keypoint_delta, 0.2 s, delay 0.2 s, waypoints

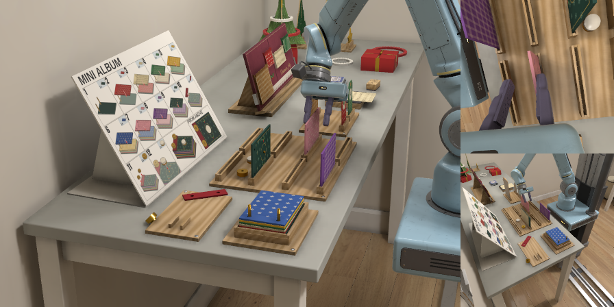R 170 596 1667, -19 83 -53, -94 0 34, 34. Camera 683, -1 38 93, 100 2 0

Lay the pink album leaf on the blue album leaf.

R500500500469499511531499488
